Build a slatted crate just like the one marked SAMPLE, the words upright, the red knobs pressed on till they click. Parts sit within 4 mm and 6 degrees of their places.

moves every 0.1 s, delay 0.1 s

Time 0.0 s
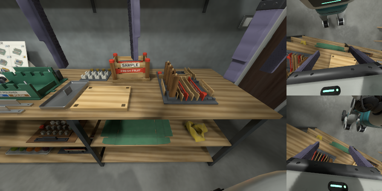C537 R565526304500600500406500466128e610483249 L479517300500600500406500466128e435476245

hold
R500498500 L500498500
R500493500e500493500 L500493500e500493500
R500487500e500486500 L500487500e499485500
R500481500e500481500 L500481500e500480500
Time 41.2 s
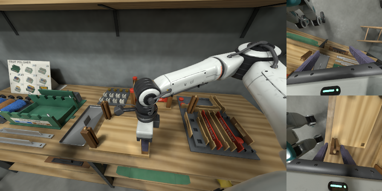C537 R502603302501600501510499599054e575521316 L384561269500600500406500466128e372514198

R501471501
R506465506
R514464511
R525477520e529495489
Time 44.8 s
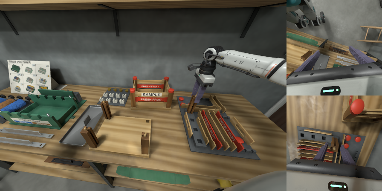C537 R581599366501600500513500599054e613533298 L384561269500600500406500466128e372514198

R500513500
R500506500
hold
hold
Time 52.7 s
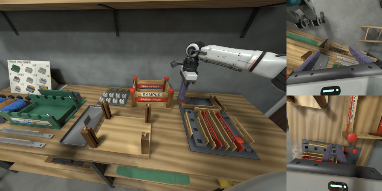C537 R562593367499600500511500599019e604529304 L384561269500600500406500466128e372514198

R542525515
R541526515
R540525515
R538524514
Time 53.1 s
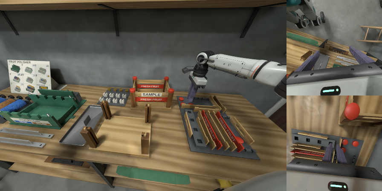C537 R580605373499600500511501599019e607534303 L384561269500600500406500466128e372514198

R536523513
R530519510
R523514508
R515509506
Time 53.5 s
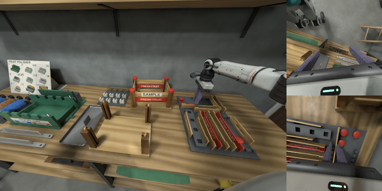C537 R594613378499600500511501599019e606538304 L384561269500600500406500466128e372514198

R508506504
R504503502
hold
hold
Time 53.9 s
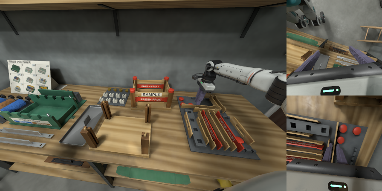C537 R597615379500600500511500599019e606538305 L384561269500600500406500466128e372514198

hold
hold
R500506500
R500512501
R500516501
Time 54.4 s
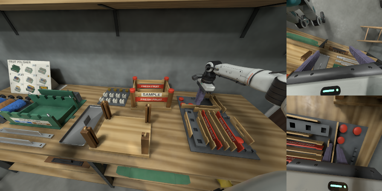C537 R597617379500600500511500599019e605539305 L384561269500600500406500466128e372514198

R500517501500499499500
R500513500
R500508500500500500500
R500504500
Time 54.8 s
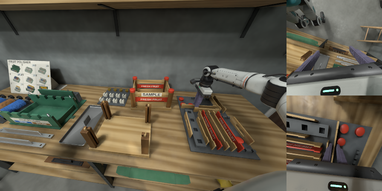C537 R597623379500600500510500599019e604542306 L384561269500600500406500466128e372514198

hold
hold
R500500500500500500481
hold
hold
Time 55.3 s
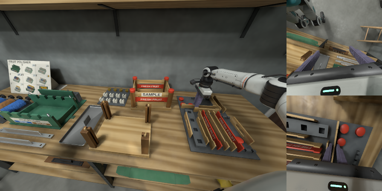C537 R597624379500600500510500599019e604542306 L384561269500600500406500466128e372514198

hold
hold
hold
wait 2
R500492500e501494500
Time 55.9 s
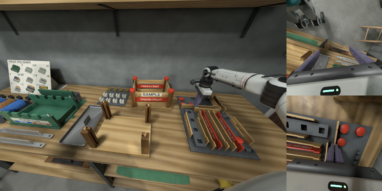C537 R596624379500600500510500599005e604542306 L384561269500600500406500466128e372514198

R500484500e501491498
R500479500e502491498
R500476499e502489498
R498466500e501487499
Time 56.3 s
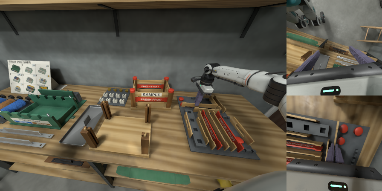C537 R596617379500600500510500599005e605538305 L384561269500600500406500466128e372514198

R494458499
R486455496
R477456494
R472457494
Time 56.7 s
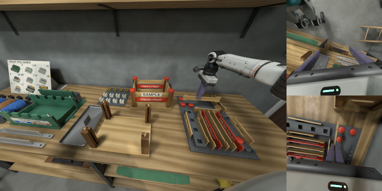C537 R592598378500600500510500599005e606531304 L384561269500600500406500466128e372514198

R469459494
R465464492
R460471491
R455481490
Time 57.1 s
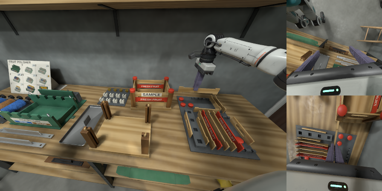C537 R577581375500600500510500599005e602525305 L384561269500600500406500466128e372514198

R451490490e486490506
R450497489e485491507
R450500489
R450500489
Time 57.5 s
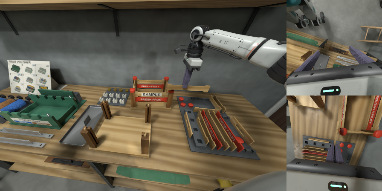C537 R556577370501600500510500599005e595522309 L384561269500600500406500466128e372514198

R449500489
R449500489500501501500
R449501489
R450500489
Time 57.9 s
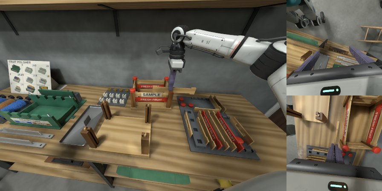C537 R533577365500600500511500599005e584520313 L384561269500600500406500466128e372514198

R450500489e468493508
R450500489
R449500490
R449500489
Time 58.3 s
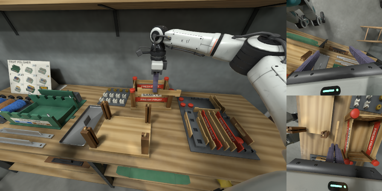C537 R511577360500600500511500599005e568518317 L384561269500600500406500466128e372514198

R450500489
R450499489
R450499489
R452500490
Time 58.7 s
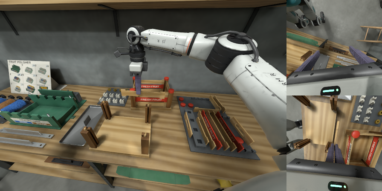C537 R488577355500600500511500599005e549518317 L384561269500600500406500466128e372514198

R457502491
R467507493
R477512496
R489513498
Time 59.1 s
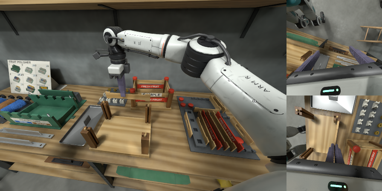C537 R471579352500600500511500599005e535520314 L384561269500600500406500466128e372514198

R497511500
hold
R500502500
hold
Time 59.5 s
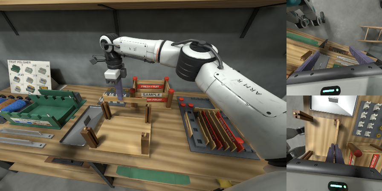C537 R469583352500600500511500599005e534522315 L384561269500600500406500466128e372514198

hold
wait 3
R501503500
R501507500
R501508500
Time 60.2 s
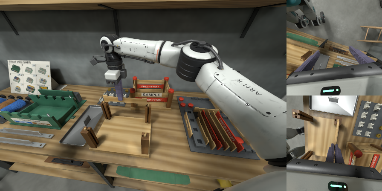C537 R469585351500600500511500599005e535522315 L384561269500600500406500466128e372514198

R500507500
R500506500
R500504501
R500502501
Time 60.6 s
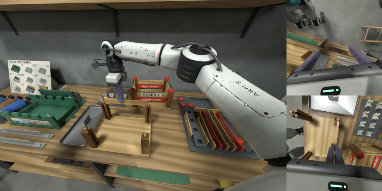C537 R469587352500600500511500599005e535524315 L384561269500600500406500466128e372514198

R500501500
hold
hold
R500507500
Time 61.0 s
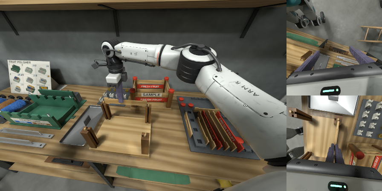C537 R469588352500600500511500599005e535524315 L384561269500600500406500466128e372514198

R500516500
R500526500
R500531500
R500533500
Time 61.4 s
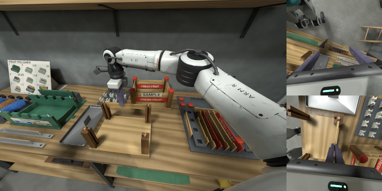C537 R469598351500600500511500599005e536529317 L384561269500600500406500466128e372514198

R500533500
R500533500
R500532500
R500527500e499510500
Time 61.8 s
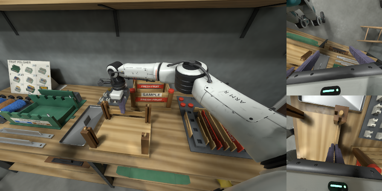C537 R469613352500600500511500599005e536536317 L384561269500600500406500466128e372514198

R500521500
R500514500
R500509500500500500514
hold
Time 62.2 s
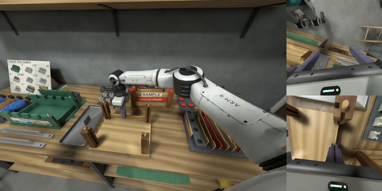C537 R469620352500600500511500599005e535539317 L384561269500600500406500466128e372514198

R500501500
hold
hold
hold
R500491500
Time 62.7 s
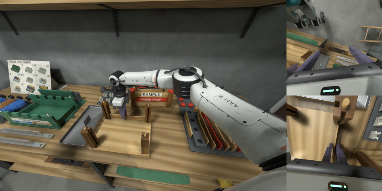C537 R469620352500600500511500599019e535539317 L384561269500600500406500466128e372514198

R501482500
R502474500500501500500
R507469499500503500500
R521467498500507500500
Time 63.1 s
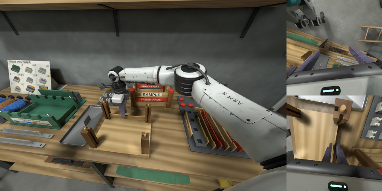C537 R470611351500600500513500599019e538533318 L384561269500600500406500466128e372514198

R535468497500511500500
R541468496500514500500
R542468496499514500500
R542468496499514499500
